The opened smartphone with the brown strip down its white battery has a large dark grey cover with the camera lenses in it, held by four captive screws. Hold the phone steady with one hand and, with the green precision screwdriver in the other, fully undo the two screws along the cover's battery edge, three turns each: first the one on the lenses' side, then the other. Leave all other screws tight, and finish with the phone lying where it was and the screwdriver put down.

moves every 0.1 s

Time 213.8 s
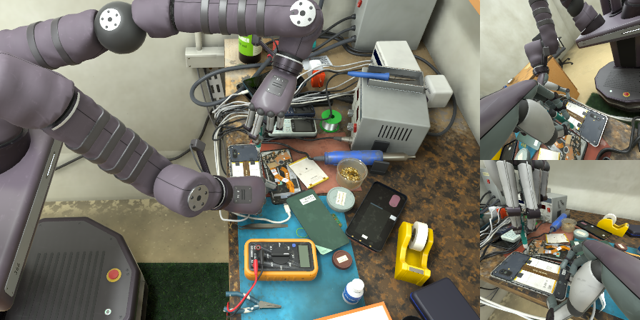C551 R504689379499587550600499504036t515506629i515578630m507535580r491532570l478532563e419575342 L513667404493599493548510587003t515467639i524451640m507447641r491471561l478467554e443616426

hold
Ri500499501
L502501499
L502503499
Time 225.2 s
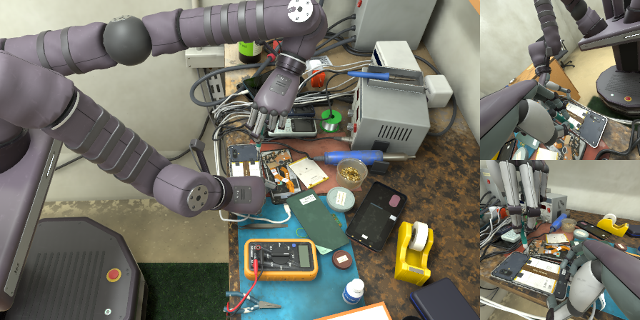C551 R504689379499587550600499504036t515506629i515578630m507535580r491532570l478532563e419575342 L513667404488599491546514588003t515467639i524451640m507447641r491471561l478467554e445625428

hold
L503500500500500500500
L503498500
L504497501
L504498501500500499500e500500506
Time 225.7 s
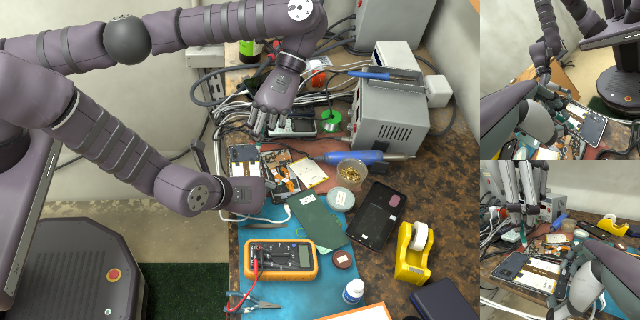C551 R504689379499587550600499504036t515506629i515578630m507535580r491532570l478532563e419575342 L513666404488599491546513588003t515467639i524451640m507447641r491471561l478467554e445624427

Le500502507
L503503500500500500500
L503505499
L503505499500500501500
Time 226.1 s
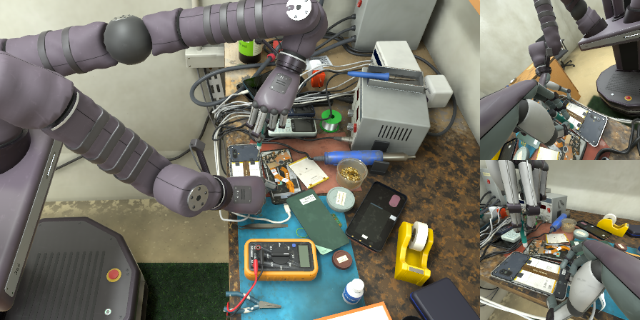C551 R504689379499587550600498504036t515506629i515578630m507535580r491532570l478532563e419575342 L513667404489599491546513588003t515467639i524451640m507447641r491471561l478467554e445625429

Ri499501500 L503504499
hold
L503502500
hold
Ri499500501
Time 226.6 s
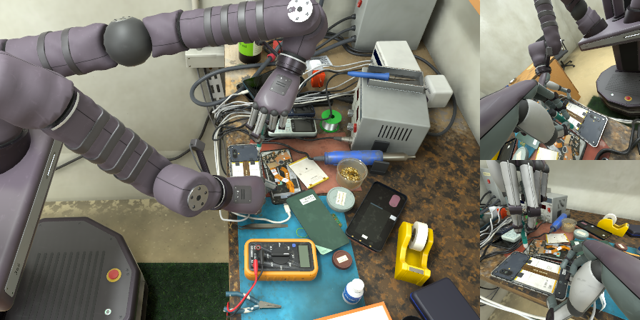C551 R504689380499587550600499504036t515506629i515579630m507535580r491532570l478532563e419575342 L513668404488599491546513588003t515467639i524451640m507447641r491471561l478467554e445625428

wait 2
L503500500
hold
L502501499e501493495
Ri500500501 L502500499e500490488
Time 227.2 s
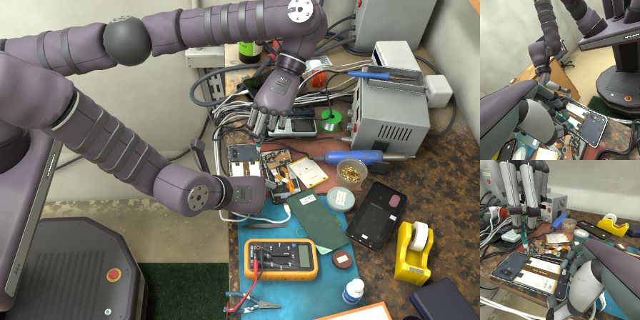C551 R504689380499587550600499504036t515506629i515578630m507535580r491532570l478532563e419575342 L513668404488599491547513588003t515467639i524451640m507447641r491471561l478467554e445625427

L503500499e499494497
Le498500513
L503504500e497503518
L503504500e498502513
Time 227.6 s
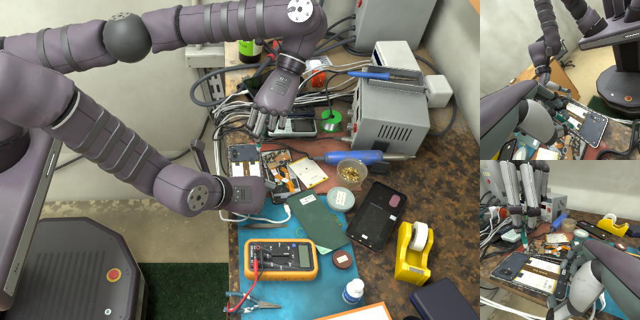C551 R504689379499587550600499504036t515506629i515578630m507535580r491532570l478532563e419574343 L513667404489599491546513588003t515467639i524451640m507447641r491471561l478467554e445624429

Le498501507
Le498500504
Le498500503
Le498500502
Le498501502
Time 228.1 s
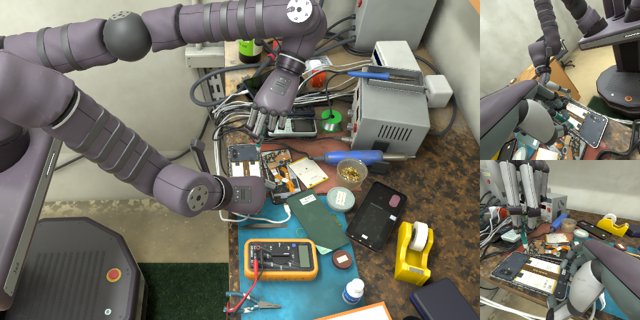C551 R504689379499587550600499504036t515506629i515578630m507535580r491532570l478532563e419574343 L513668404488599491546513588003t515467639i524451640m507447641r491471561l478467554e445624430

L503503500500500500500e499500502
Le499499502
Ri499500501
hold
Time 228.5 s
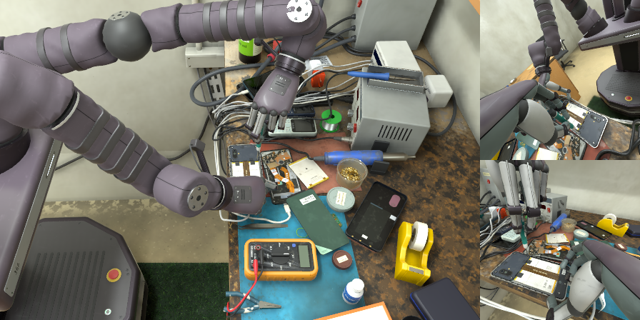C551 R504689379499587550600499504036t515506629i515578630m507535580r491532570l478532563e419575342 L513668404489599491546513588003t515467639i524451640m507447641r491471561l478467554e445624430

hold
L503501500
L503499500
L503499499
hold
